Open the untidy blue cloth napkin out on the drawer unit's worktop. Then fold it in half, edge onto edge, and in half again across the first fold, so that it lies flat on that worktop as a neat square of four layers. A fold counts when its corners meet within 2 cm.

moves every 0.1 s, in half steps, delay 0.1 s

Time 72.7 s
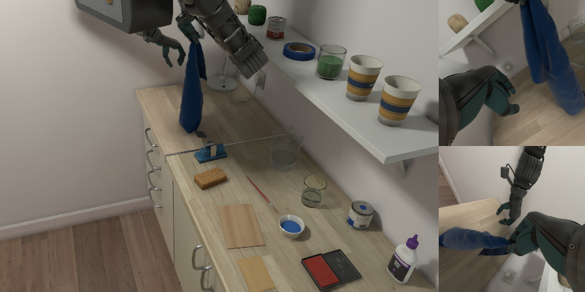C535 R479640634546586519435518573000t514539625i521551626m503549626r488547622e527618541 L459677663517599505405517473026t514473625i521433625m504433625r487432622e348591659

R496504496496466485500
R496502496496466485500
R496502496498466486500
R496504494497466487500
R496504494496468485500
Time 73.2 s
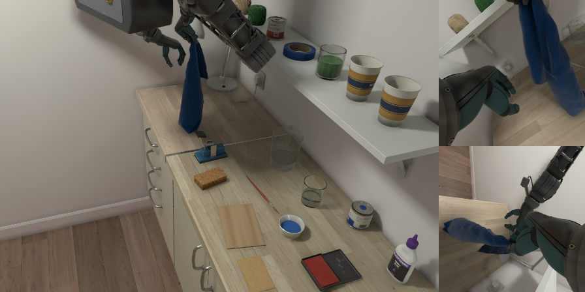C535 R478641634550580533419530550000t514539625i521551626m503549626r488547622e532613543 L459677663517599505405517473026t514473625i521433625m504433625r487432622e348591659

R497504496496468485500
R496504496496466485500
R498504495496466485500
R497502496497472487500
R497502496497480492500
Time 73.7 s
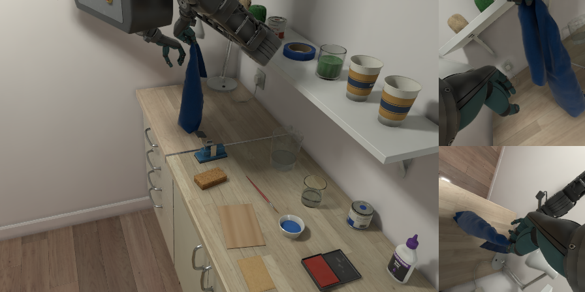C535 R477642633549575545413543524000t514539625i521551626m503549626r488547622e536608545 L459677663517599505405517473026t514473625i521433625m504433625r487432622e348591659

R499502497498488495500
hold
hold
hold
hold
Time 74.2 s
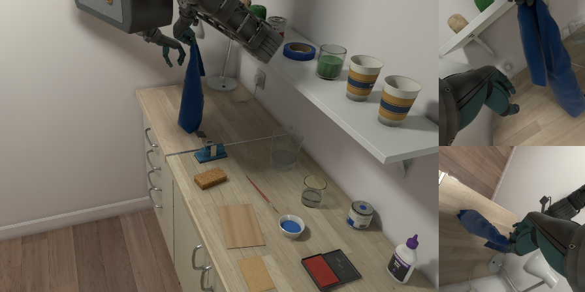C535 R477642632548573548413546517000t514539625i521551626m503549626r488547622e537607545 L459677663517599505405517473026t514473625i521433625m504433625r487432622e348591659

hold
hold
hold
hold
hold
hold
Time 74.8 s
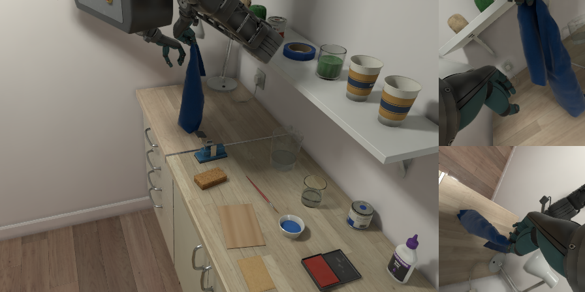C535 R477642632548573548413546517000t514539625i521551626m503549626r488547622e537607545 L459677663517599505405517473026t514473625i521433625m504433625r487432622e348591659

hold
hold
hold
hold
hold
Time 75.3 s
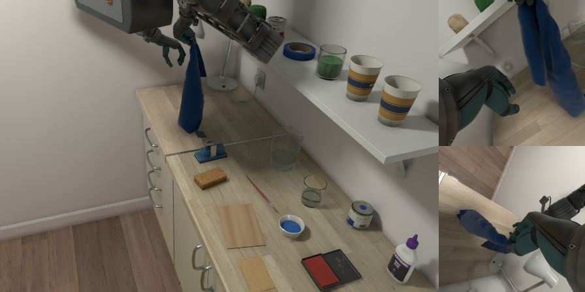C535 R477642632548574548413546517000t514539625i521551626m503549626r488547622e537607545 L459677663517599505405517473026t514473625i521433625m504433625r487432622e348591659

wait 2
L491504491500496500500t501501500i500499500m500499500r500499500
L481508479500492500500t501503500i500498500m500497500r500497500
L465516458500488500500i500498500e474508467
R499500502 L454524444500484500500t500504500i500496500m500496500r500496500e465514453
R499502511 L444530429500478500500e457520434
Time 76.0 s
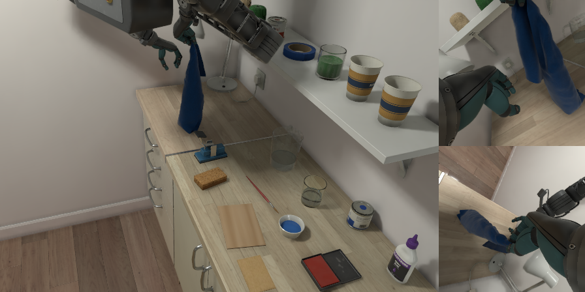C535 R477642632548573548413546517000t514539625i521551626m503549626r488547622e537606545 L454679657516599506407517467031t515476625i521431625m504430625r487430622e345592655

R498502521 L441534421502474501500t500504500i500496500m500497500r500497500e457528416
R496504534 L454540414501474503500m500498500
R495508540 L472548408502474505500
R496510543 L499554408505476512500
R497510541 L521556410507480517500
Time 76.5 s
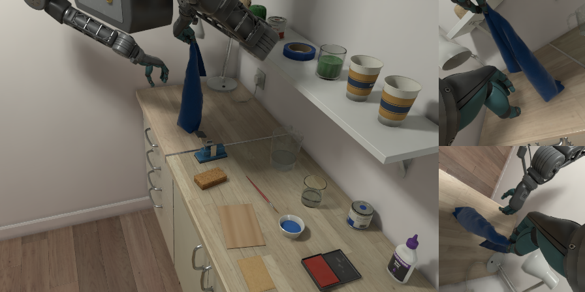C535 R476643640548574548413546517000t514539625i521551626m503549626r488547622e535606550 L442690636512599510417515447039t515480625i521426625m504426625r487426622e336601633

R499514542 L540558415506482519500
R497516541499498502500 L549558420505484521500e572582406
R496520538496498503500 L554558420505484521500e582572412
R497520537496498504500 L555556422504484518500e588560414
R498520530 L548552426505484516500e587546421
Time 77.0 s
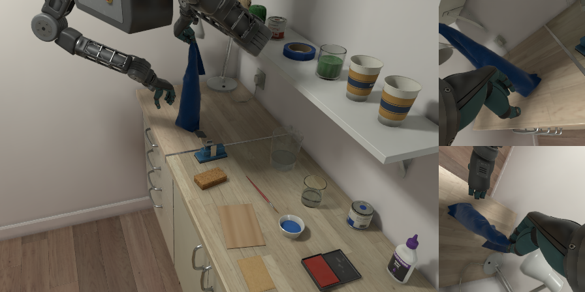C535 R476648651547575547412545515000t514539625i521551626m503549626r488547622e530606557 L452705615493598516425505435039t515480625i521426625m504426625r487426622e350623606

R500518522497498501500 L542546434504486515500
R498510513 L533534452504490511500
L520522470501494507500
L508510488
L502502496
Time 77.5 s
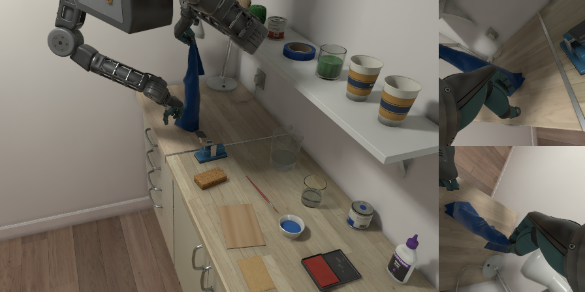C535 R475651654545576546412545514000t514539625i521551626m503549626r488547622e527605560 L460714602481597518431500428039t515480625i521426625m504426625r487426622e369631591

L499500502500500500500
R500500500
hold
hold
hold
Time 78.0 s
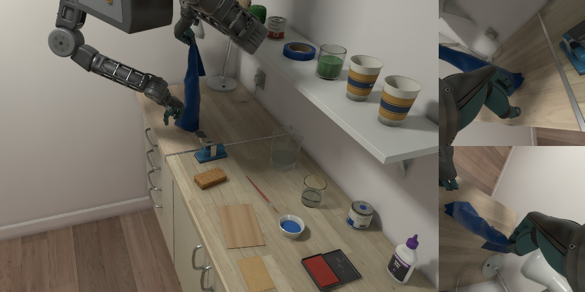C535 R475651654545576546412545514000t514539625i521551626m503549626r488547622e527605560 L460714602481597518431500428039t515480625i521426625m504426625r487426622e369631590

hold
hold
hold
hold
hold
hold
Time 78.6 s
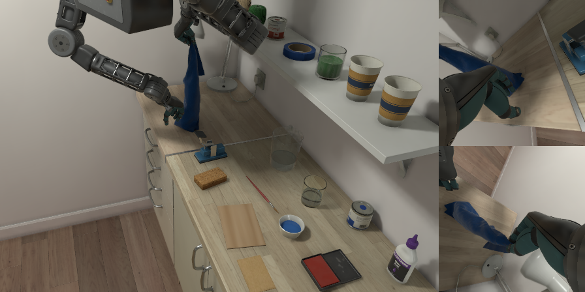C535 R475651654545576546412545514000t514539625i521551626m503549626r488547622e527605560 L460714602481597518431500428039t515480625i521426625m504426625r487426622e369631590

hold
R502504510
R502508519
R504512529
R504514533
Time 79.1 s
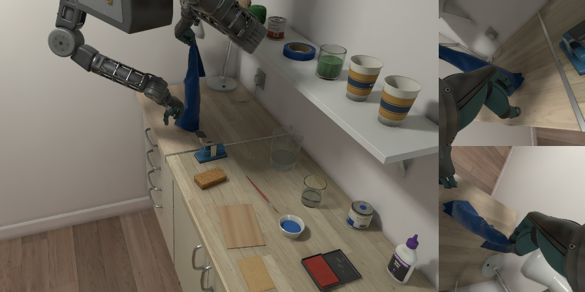C535 R476652657546576546412545514000t514539625i521551626m503549626r488547622e527605561 L460714602481597518431500428039t515480625i521426625m504426625r487426622e369631590

R504518536
R504522533501500503500
R504526531500502504500
R505528530499502506500e489490517
R504528527500500509500e497482519
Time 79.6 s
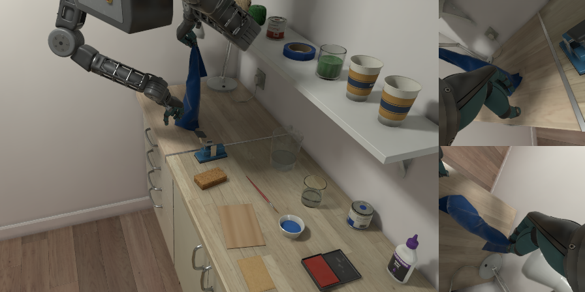C535 R477658666544577545411543514000t514539625i521551626m503549626r488547622e522605566 L460714602481597518431500428039t515480625i521426625m504426625r487426622e369631590

R505528525500500509500e500478518
R504526520501502507500e496486516
R504520515500502504500e496490512
R501512507e499494506
hold
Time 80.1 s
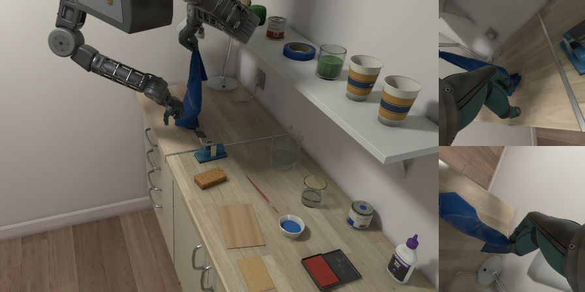C535 R478664671540580545409538515000t514539625i521551626m503549626r488547622e521601570 L460714602481597518431500428039t515480625i521426625m504426625r487426622e369631590

hold
hold
hold
hold
hold
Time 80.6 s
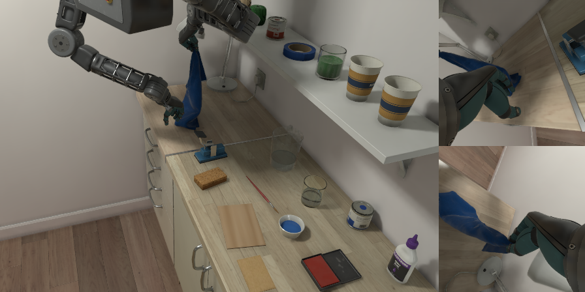C535 R478664671540580545409538515000t514539625i521551626m503549626r488547622e521600570 L460714602481597518431500428039t515480625i521426625m504426625r487426622e369631590

hold
hold
hold
hold
hold
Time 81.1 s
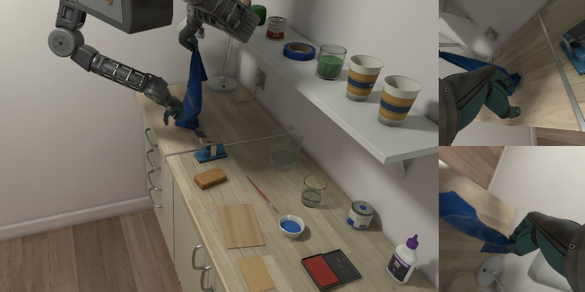C535 R478664671540580545409538515000t514539625i521551626m503549626r488547622e521600570 L460714602481597518431500428039t515480625i521426625m504426625r487426622e369631590

hold
hold
L509502509499492497500t500499500i500501500
L518504522497484496500t500498500i499500500m500501500r500501500
L530506538496474494500t500494499i500502500m500502500e537514516
L538506548495468493500t500498500i500503500m500503500r500503500e548516524
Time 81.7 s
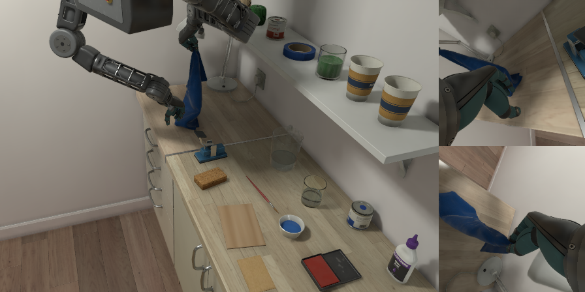C535 R478664671540580545409538515000t514539625i521551626m503549626r488547622e521600570 L462715604482597516435500424038t515479625i521427625m504427625r487426622e371631590

L545506554496464491500t500496500i500502500m500501500r500502500e554516522
L544508551496464491500t500499500i500503500m500502500r500503500e557516524
L541512547495464493500t500497500e558514518
L539514547496464494500t499500500m500502500e560510505
L536514536497462496500t500496500i500501500e564506494
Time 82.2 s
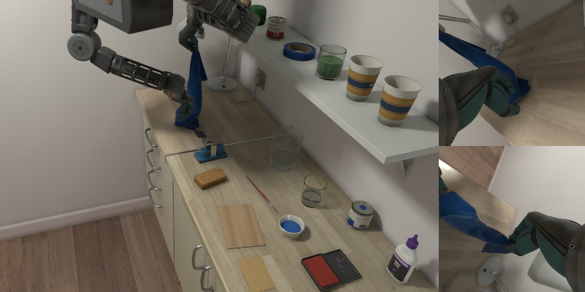C535 R478664671540580545409538515000t514539625i521551626m503549626r488547622e521600570 L472717616485599507461501408030t515475624i521430625m504430625r487430622e385635596

L531516531499462497500t500501500i500499500r500501500e568502494
L529518528500462500500t500496499i500502499m500502499e569500506
L525518526500464500500t500501500i500499500m500501500r500501500e569498519
L523514521500468500500i500501500m500501500e559498525
L517512515500476500500i500501501e547498526
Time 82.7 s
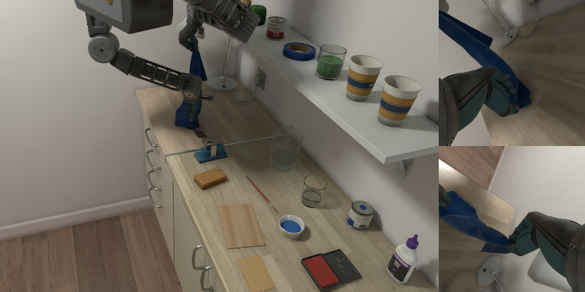C535 R478664671540580545409538515000t514539625i521551626m503549626r488547622e521600570 L481722624486599501494500400026t515472624i521432625m504432625r487431622e402636596

L510508507500488500500e528500516
R500500500
hold
L499500502500500500500
hold
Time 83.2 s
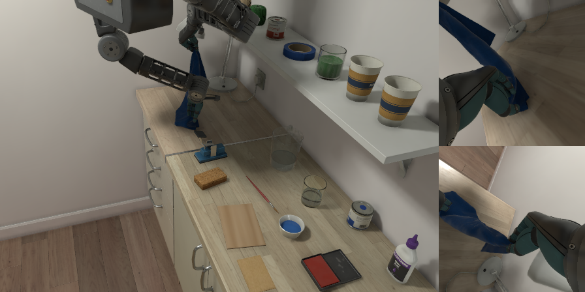C535 R478664671540580545409538515000t514539625i521551626m503549626r488547622e521600570 L483723626487599499506500400026t515474624i521433626m504432625r487431622e408636600

hold
hold
L499500502
hold
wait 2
L499508497
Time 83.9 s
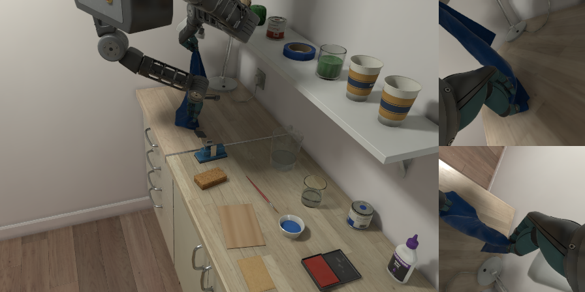C535 R478664671540580545409538515000t514539625i521551626m503549626r488547622e521600570 L483723626486599499506500400026t515474624i521433626m504432625r487431622e408636600

L498516495e510500512
L498524490e512500520
L497528492e516498521
L496526494e516498517
L497522496e515498514
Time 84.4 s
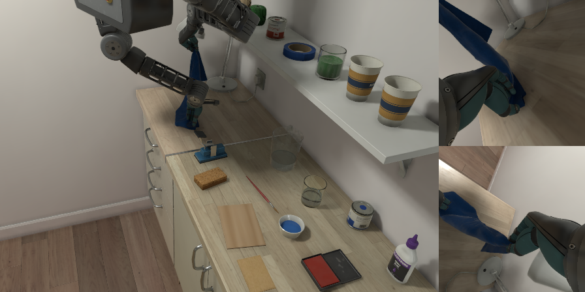C535 R478664671540580545409538515000t514539625i521551626m503549626r488547622e521600570 L482728625486599499506500400026t515474624i521433626m504432625r487431622e410635603

L498522499e514498512
L500522500e517498511
L502520501e518496509
L501518503e518496509
L499518502e516496508
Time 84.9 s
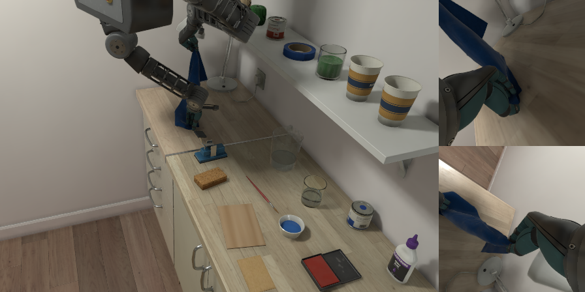C535 R478664671540580545409538515000t514539625i521551626m503549626r488547622e521600570 L482734625486599499506500400026t515474624i521433626m504432625r487431622e414635606

L499514502e514498507
L498512499e509498504
Li501497501e506500501
Li501496501
Li501495501
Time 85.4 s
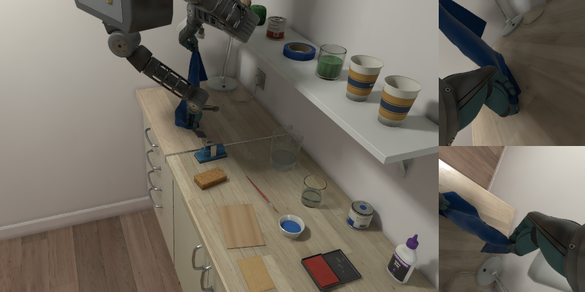C535 R478664671540580545409538515000t514539625i521551626m503549626r488547622e521600570 L482735626487599500506501400025t515474624i520436625m504432625r487431622e417634607

hold
Li502494501
Li502494502m500501500
hold
Li501494502
Lt501498500i501497502m500504500r500504500
Lt500496500i500501501m500505500r500506500
Li500502501m500505500
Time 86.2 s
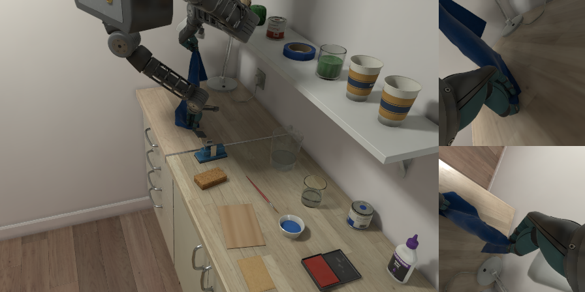C535 R478664671540580545409538515000t514539625i521551626m503549626r488547622e521600570 L483735626487599500506501400023t515473624i521435625m504435625r487433622e417634607

Lt500496500i500503501m500505500r500506500
Lt500496500i500503501m500505500r500506500
Li501498500m500505500r500506500
Lt500496500m500505500r500506500
Lt500496500m500505500r500506500
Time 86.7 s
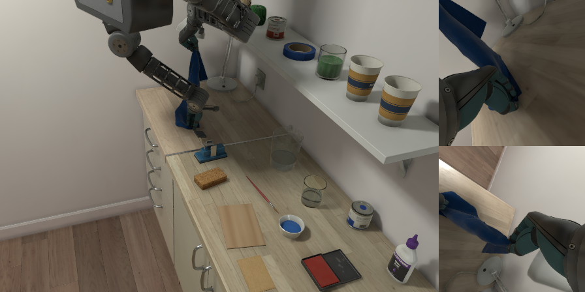C535 R478664671540580545409538515000t514539625i521551626m503549626r488547622e521600570 L483735626487599500506501400012t515467624i521439625m504442625r487443622e417634607

Lt500496500m500505500r500506500
Lt500496500i500496501m500506500r500506499
Lt500495500m500506500r500506499
Lt501494500m500506499
Lt501494500m500501499r500502500
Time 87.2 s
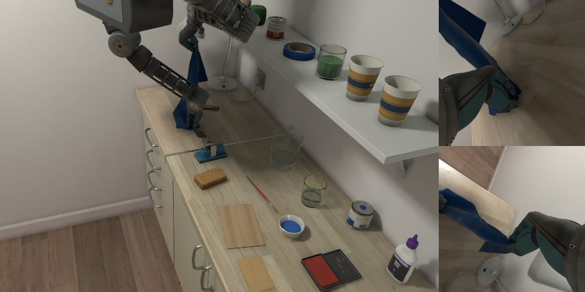C535 R478664671540580545409538515000t514539625i521551626m503549626r488547622e521600570 L483735625487599500506500400006t514464625i520437624m504448626r487452621e417634607

Lt501493499
Lt501492499
Lt501492499
hold
Lt501495498i500499500m500502499r500494500
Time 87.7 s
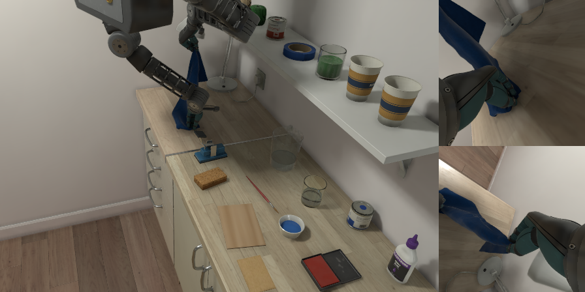C535 R478664671540580545409538515000t514539625i521551626m503549626r488547622e521600570 L483735625487599499506500400002t514459625i520436624m504447625r487453621e417634607

Lt502491496i500502500m500504499
Lt502487494i500504499m500505498
Lt502487495
L490504497
L490494497t500491497e488504510
